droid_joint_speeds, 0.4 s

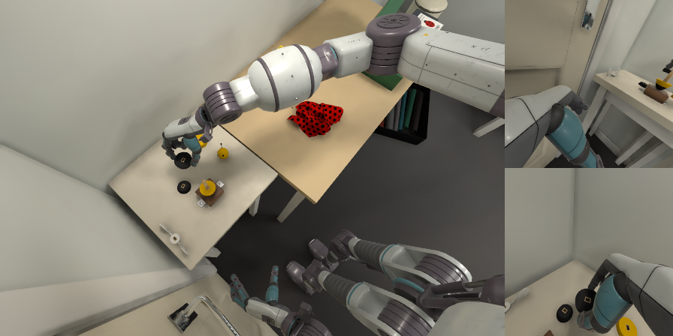R joints 76 17 -88 87 54 -42 55, 671 232 922, -19 34 -92, 87 49 0, 31, tips 22 21 153, 22 92 155, 9 54 81. L joints -45 1 10 123 -16 -12 93, 252 295 741, 66 -40 -64, -49 -87 4, 119, tips 21 14 152, 30 -130 154, 6 -130 154. Torso joints 555. Base. Camera 308 281 1611, 26 -26 -93, -67 -74 2

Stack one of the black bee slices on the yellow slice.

[-0.16, 0.11, 0.16, 0.61, -0.78, -0.70, 1.05, 0.86, 0.000, 0.000, 0.000, 0.000, 0.000, 0.000, 0.000, 0.003, -0.003, 0.00, 0.00, 0.00, 0.00, 0.00, 0.00, 0.00, 0.00, 0.000, 0.000, 0.000, 0.000, 0.000, 0.000, 0.000, 0.000, 0.000, 0.001, 0.000, 0.000, 0.000]
